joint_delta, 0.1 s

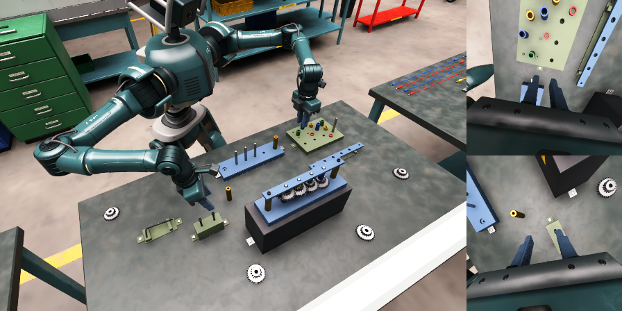R joints 119 90 -120 121 -85 70 -15, 389 -353 129, 24 24 -94, 71 -71 0, 46. L joints 95 31 -94 89 -86 89 -63, 499 128 135, 0 1 -100, 86 -52 -1, 22. Torso joints 414. Base. Camera 722 -667 779, -41 56 -72, 84 54 -6

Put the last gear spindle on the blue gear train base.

L498521501422497508401500 B500500500
